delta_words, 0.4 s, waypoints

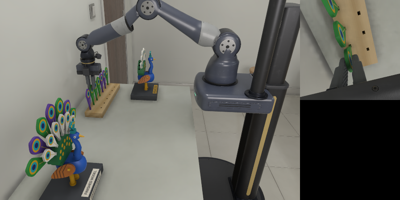R -295 501 1106, 2 100 0, 99 -2 -14, 12. Base. Camera 1392, 0 46 89, 100 0 0

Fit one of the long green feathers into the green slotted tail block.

R left 1 up 13 close 5 B500500500
